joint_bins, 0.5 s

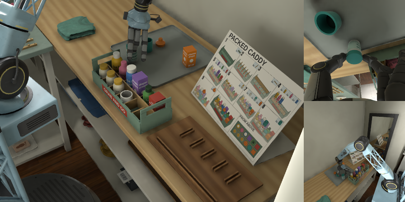R joints -10 37 -9 101 16 55 116, 672 78 889, -22 12 -97, -56 -83 2, 44, tips 0 -35 176, 30 124 158, 0 32 178, -30 125 157. Torso joints 462. Base. Camera -224 -967 1778, 52 53 -67, 72 -70 0

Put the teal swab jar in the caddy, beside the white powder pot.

127 108 121 130 129 145 141 44 128 142 123 128 117 136 128 108 119 128 118 136 128 128 128 128
